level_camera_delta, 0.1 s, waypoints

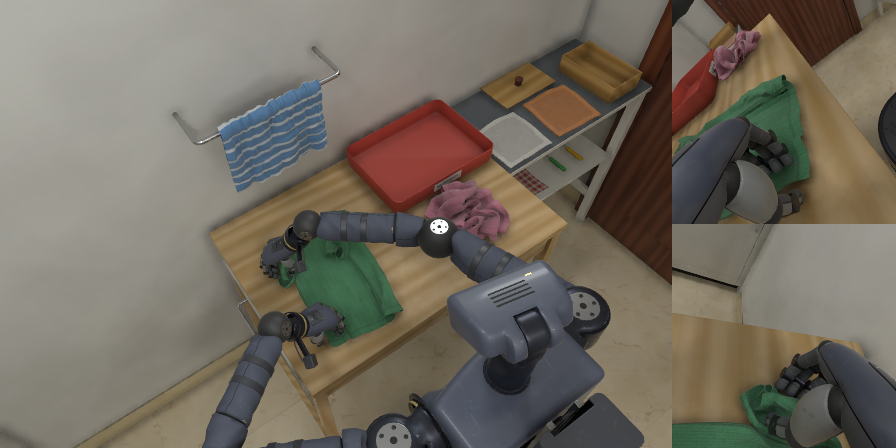R -248 1263 748, 5 100 0, -100 5 2, 25, tips 15 27 124, 21 66 125, 4 68 125, -13 67 121, -28 69 109. L -117 1262 560, 5 100 4, -80 7 -60, 27, tips 15 -26 124, 21 -67 126, 4 -67 125, -13 -68 121, -28 -69 109. Base. Camera 2099, -7 81 58, 100 8 0

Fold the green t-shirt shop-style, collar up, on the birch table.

R498502500500500500483t501516496i500493499m500496499r500495500l500496500 L499504500500500500473t503469488i499517494m500508497r500504500l500505500 B501500500
